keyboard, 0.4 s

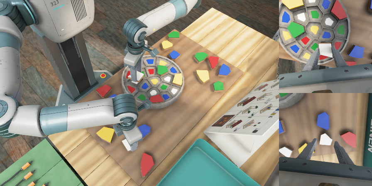R -41 803 294, 1 100 1, 49 0 -87, 67. L -13 786 599, 1 100 1, -42 1 -91, 45. Base. Camera 879, 0 84 54, 100 0 0

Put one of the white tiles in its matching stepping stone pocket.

R> d1 L> w1 x10
